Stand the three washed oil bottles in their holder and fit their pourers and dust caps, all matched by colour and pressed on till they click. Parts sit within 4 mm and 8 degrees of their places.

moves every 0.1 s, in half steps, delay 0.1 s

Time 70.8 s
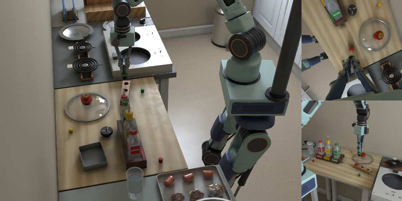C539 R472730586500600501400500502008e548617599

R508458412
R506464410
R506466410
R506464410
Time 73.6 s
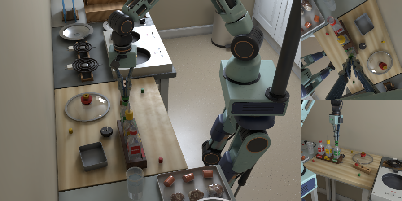C539 R475723536500600500400500502008e542614580

R500510500
R500512502
R500512502
R500514502
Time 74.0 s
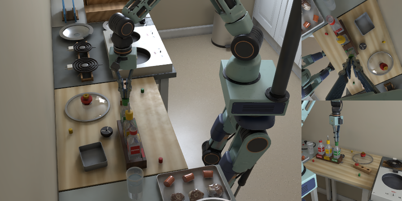C539 R475724536499600500400499502008e541615580

R500518502
R500524502
R500528502
R500532502
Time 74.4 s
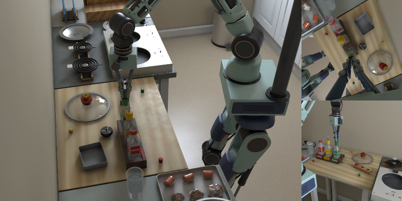C539 R475724536499600500400499502008e541615580

R496502499500500500500
R498502500500500498500
hold
R502502502
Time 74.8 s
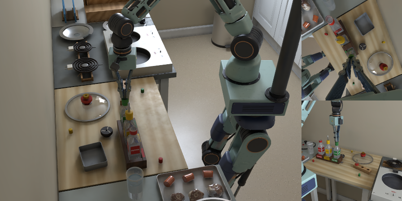C539 R475724536500600500400500502008e541615580

hold
hold
R500502500500500500528
R500502502502500500500
R500500502
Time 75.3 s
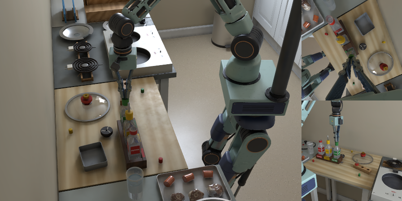C539 R475725536499600500400500502015e541615580

hold
hold
R500492500
R500482500
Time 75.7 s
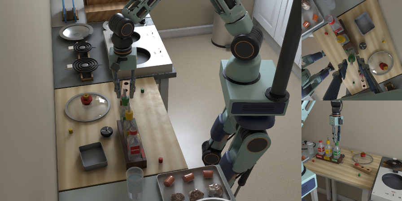C539 R475724536500600500400500502036e541615579

R500452502500502500500
R501418504500504498500
R498420527500506498500
R493452558500506500500
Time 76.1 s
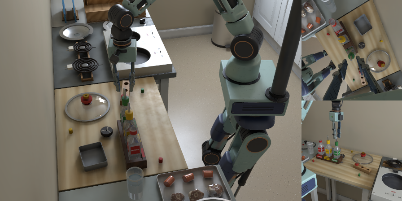C539 R475711537500600500400500504036e548611579

R491500581500506500500
R493546582500506500500
R491572582500508500500
R493578580500508500500
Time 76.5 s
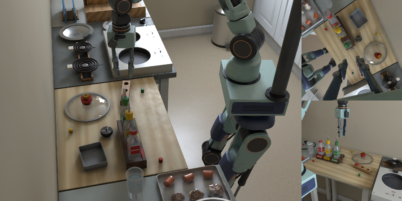C539 R474714554500600500400500509036e549611585

R493576580502506500500e478524542
R492574578502506500500
R492576576500508500500
R492576576500508500500
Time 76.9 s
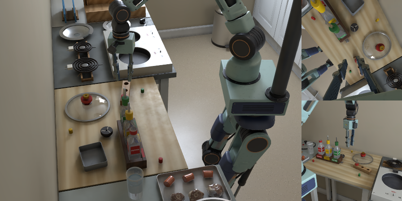C539 R472731572501600500401501514036e544618594

R494570566502506502500
R494558550502506502500
R497540529
R498520512
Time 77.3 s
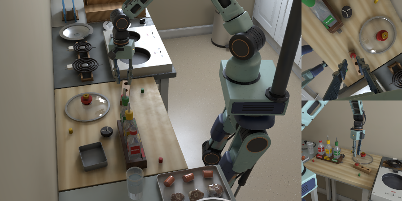C539 R471746584501600500402501519036e539623600

R501508504
R502502500500502500500
R500500500
hold
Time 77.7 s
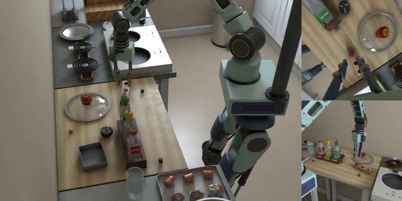C539 R471747585501600500402501520036e539624600

hold
R500506498
R502518498
R502530498500498502500
